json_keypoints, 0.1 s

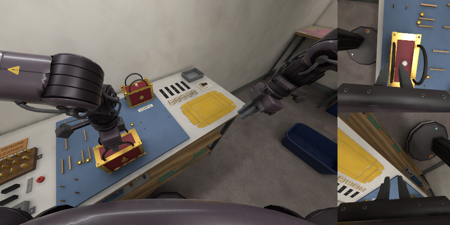R 436 -302 215, 3 34 -94, -100 9 0, 17. L 310 192 198, -8 15 -99, 85 52 1, 22. Base. Head 0 50. Camera 132 -1 587, 64 0 -77, 0 -100 0
{"right": {"points": [432.5, -342.9, 327.4, 454.2, -303.7, 214.6, 417.5, -300.6, 214.6]}, "left": {"points": [319.8, 174.3, 316.1, 328.0, 203.2, 198.1, 292.4, 181.4, 197.7]}, "base": [0.0, 0.0, 0.000], "head": [0.001, 0.872]}

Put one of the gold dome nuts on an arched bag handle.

{"right": {"points": [432.7, -342.9, 327.3, 454.4, -303.7, 214.4, 417.7, -300.6, 214.5]}, "left": {"points": [319.8, 174.4, 316.1, 328.1, 203.2, 198.0, 292.4, 181.4, 197.6]}, "base": [0.0, 0.1, 0.000]}
